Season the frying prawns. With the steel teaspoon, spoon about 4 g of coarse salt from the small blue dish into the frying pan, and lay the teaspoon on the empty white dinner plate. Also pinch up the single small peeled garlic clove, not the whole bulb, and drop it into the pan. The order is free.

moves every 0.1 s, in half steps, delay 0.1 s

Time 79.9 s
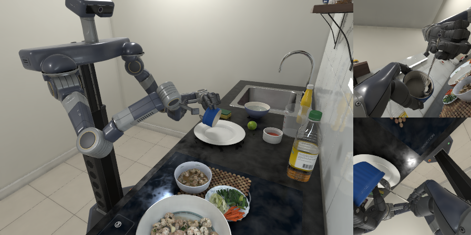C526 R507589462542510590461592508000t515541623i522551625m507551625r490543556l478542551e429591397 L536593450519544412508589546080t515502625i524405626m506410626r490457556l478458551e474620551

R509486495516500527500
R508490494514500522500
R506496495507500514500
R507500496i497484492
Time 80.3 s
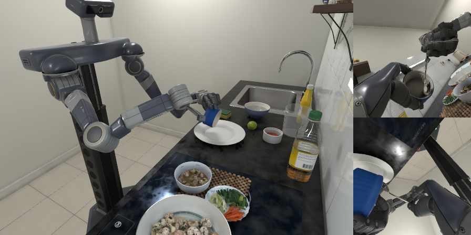C526 R509586461540507591444581518000t514541623i522551625m507552625r490543556l478542551e434587399 L536593450518543412507589545080t515502625i524405626m506410626r490457556l478458551e474621550

R510502493
R513502491
R513502491i494486493
R513502491
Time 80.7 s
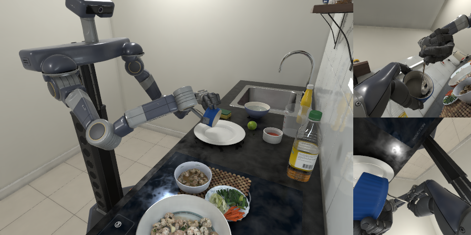C526 R512586460540507591440578520000t515541624i526549625m508552625r490543556l478542551e436585400 L536592450518543412508589545080t515502625i524405626m506410626r490457556l478458551e474621550

R512502492
R506502495499500498500t505527487i499484492m497483490
R500506500495500491500 L496498500499500498500
R493512504492500484500 L496498500497500495500
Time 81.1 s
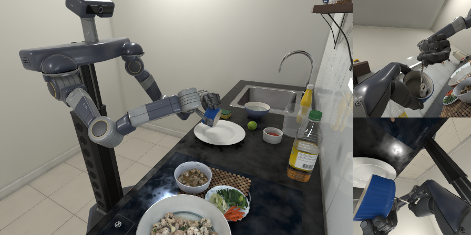C526 R515587458540507592441578520000t512541623i520551625m507553625r490543556l478542551e438583401 L536593450518543412507589545080t514502625i524405626m506410626r490457556l478458551e474621550

R487522505486500473500t506528487i496486494 L495498503494500492500
R485530506480500465500 L495498503493500490500
R485532506479500464500 L494498501495500491500
R488532506479500464500 L496498500496500493500
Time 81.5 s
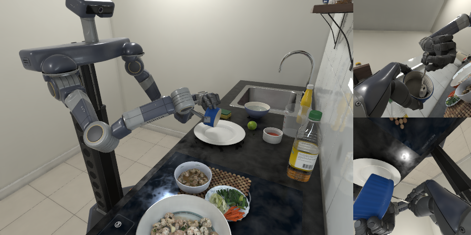C526 R514592459541509591456589511000t513540624i527549625m507552625r490543556l478542551e433588398 L536592450521538410512590541080t513502625i524405626m506410626r490457556l478458551e473622549

R491528505481500467500 L496500502497500495500
R493522504484500473500t507529486i493487493 L496500502498500496500
R493520504484500474500
R493518504484500474500 L498498501499500498500
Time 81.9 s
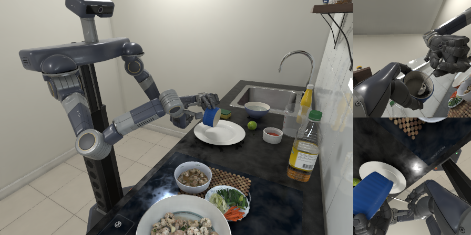C526 R512598459544511589479598498000t513541624i524549625m507552625r490543556l478542551e426594396 L535593450522536409516590540080t514502625i524405626m506410626r490457556l478458551e472622548

R490518503487500475500e473528505
R490518503487500475500
R491518505484500474500
R493514504484500474500
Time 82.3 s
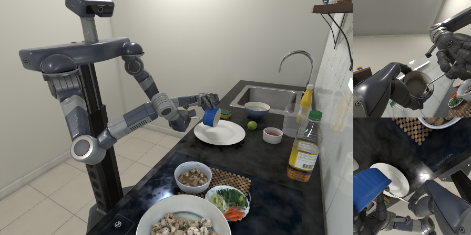C526 R511602460546512588498599487000t512540624i517551625m506551625r490543556l478542551e420599397 L536593450523535409517590539080t514502625i524405626m506410626r490457556l478458551e472622548

R495510503485500476500t508529486i502484492
R497508499485500476500
R500506500487500475500
R502502499488500477500
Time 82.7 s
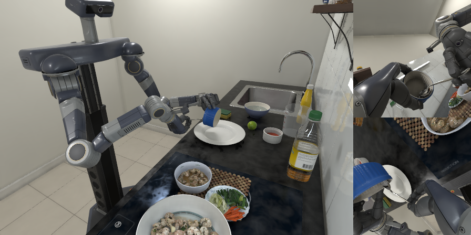C526 R511605460548513587517596476000t515540624i522551625m506551625r490543556l478542551e415603397 L536593450523535409517590539080t514502625i524405626m506410626r490457556l478458551e472622548

R500500500493500486500t505529486i496485493
hold
hold
hold
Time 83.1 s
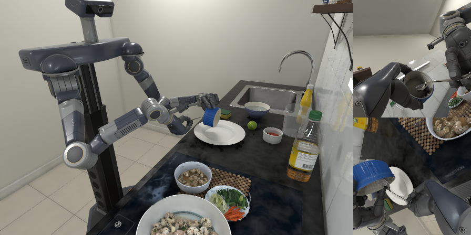C526 R511606460550513586527592471000t515540624i524551625m507551625r490543556l478542551e412605398 L536593450523535409517590539080t514502625i524405626m506410626r490457556l478458551e472622548

hold
R497498499
Lt501482501i499504501
hold
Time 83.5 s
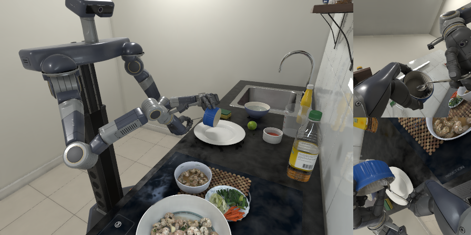C526 R511606460550513586527592471000t516540624i524551625m507551625r490543556l478542551e412605398 L536593450523535409517590539080t514502625i524405626m506410626r490457556l478458551e472622548

R495498503 L504498498500498504500
R486496507 L514496493501496511500
R480494510501500502500 L523496488503494514500
R479494511 L527498486504494516500
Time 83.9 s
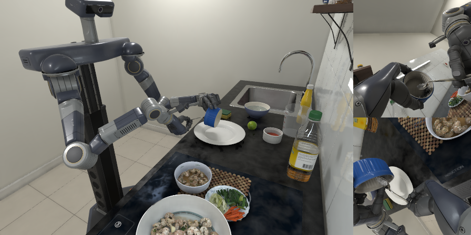C526 R510605461550513586527592471000t516540624i524551625m507551625r490543556l478542551e411606398 L537593449522537410512591540080t515502625i523404627m506410626r490457556l478458551e473621548

R478494509501500502500 L528498485503494519500e528484501
R479492507502500504500 L527498486502492521500
R479492504502502504500 L528502488501490524500
R477492499501504502500 L523508488500488530500
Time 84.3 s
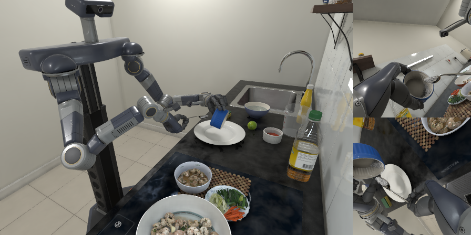C526 R507604462550513586525592471000t516540624i524551625m507551625r490543556l478542551e410606397 L543593446521541412500591542080t515502625i523404627m506410626r490457556l478458551e478619548

R475494491501508502500 L521512489499486532500
R474496480501512502500 L520512490499486532500
R471496470501514502500 L517512489499486532500t499482501m501511499
R469496462501518502500 L517512489499486532500e520486512
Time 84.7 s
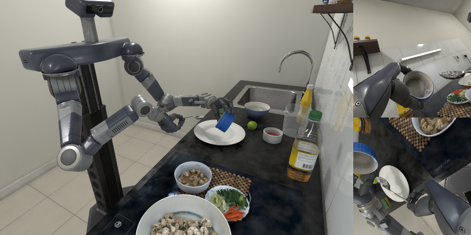C526 R502603460555513583522593471000t516540624i524551625m507551625r490543556l478542551e405608397 L549596443519547414472587541080t515502625i523404627m506410626r490457556l478458551e480618548

R471498457501522502500e458522510 L518512491500486534500e527478518
R473498453501522502500 L519514493500486534500e531472520
R478498453503520501500 L516512492498486530500
R483500459501518502500 L514510493499488525500
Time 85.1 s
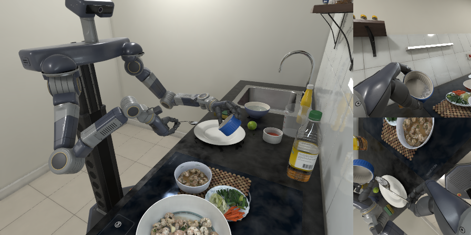C526 R496603450566513574516594469000t516540624i524551625m507551625r490543556l478542551e396612399 L554599440515551415447577536080t514502625i523405627m506410626r490457556l478458551e485613551

R489500461500518500500 L512508492500490522500e543452523
R491500462500518500500 L510504493498490519500e530466509
R491502462500518500500 L507504492497490520500e497510477
R492502459500518500500 L509508491498488522500e473540453
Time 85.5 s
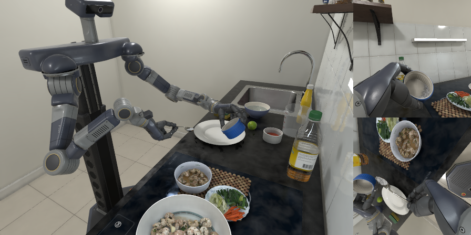C526 R494603440576513564511594468000t516540624i524551625m507551625r490543556l478542551e390614401 L557602439514553416432567531080t513502625i523405627m506410626r490457556l478458551e492605555

R494502454500520500500 L512514494501486524500
R494502445500524500500 L518518491502482526500
R495504437500526500500 L520522490501478529500t502482502m500512499
R497504434503526501500 L520522490502478530500
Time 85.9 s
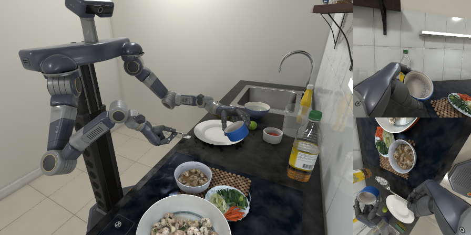C526 R493604429585513551505594467000t516540624i524551625m507551625r490543556l478542551e386616402 L560605436513555418419553523080t513502625i523405627m506410626r490457556l478458551e486614544

R501504432503528501500 L520520490503476528500
R503506431500528500500 L520522487505474527500
R503508428500526500500t503528486 L519522485507474526500
R505510427502524499500 L520518487506474524500
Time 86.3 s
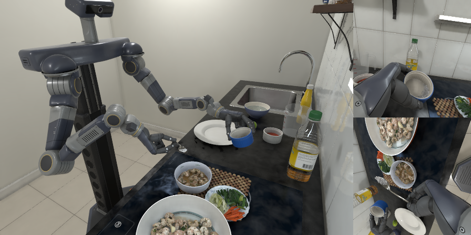C526 R494605413594513533498595468000t516540624i524551625m507551625r490543556l478542551e384616404 L565611434515560422406533508080t514502625i523405627m506410626r490457556l478458551e483616531

R508510428503526501500 L519520488506474524500
R510510427503526501500 L519522488506474524500
R511510426502524499500 L519526485505474522500
R513512426502524499500 L519534484506476520500
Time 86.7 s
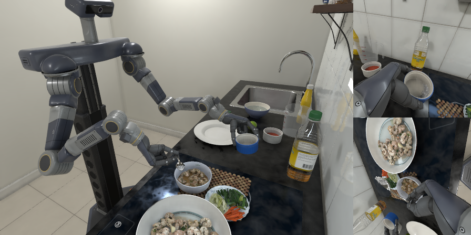C526 R496608396598513515492595471000t516541624i524551625m507551625r490543556l478542551e384616403 L570616431517567428402515490080t514502625i523405627m506409627r490457556l478458551e484612521

R514512427503524501500 L516542483505480518500
R514512432503522501500 L511546487503486510500
R512510440502518499500 L506544490502492504500
R508506451500516500500 L503534494501496502500
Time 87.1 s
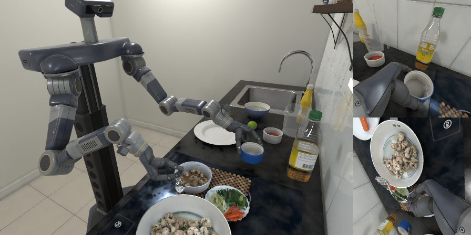C526 R500611379599513498487596475000t516541624i524551625m507551625r490543556l478542551e386614400 L574626427519572433403503476080t514502625i523404627m506409627r490457556l478458551e486608513

R505504461500512500500 L500520496t503482501
R504502473500508500500 L498508501
R502502483500506500500
hold
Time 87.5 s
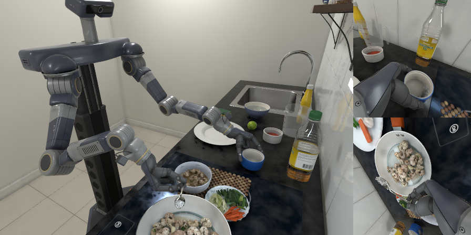C526 R502612369599513489485596476000t516541624i524551625m507551625r490543556l478542551e388612398 L575632425520572434403503474080t515501625i523404627m506409627r490457556l478458551e486607511

hold
hold
Lt500482501
hold
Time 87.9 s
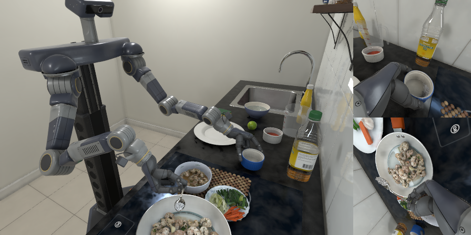C526 R502613368598513488485596477000t516541624i524551625m507551625r490543556l478542551e389612398 L575632426520572434403503474080t515501625i523404627m506409627r490457556l478458551e486607511

R500498504 L500496504
hold
hold
hold
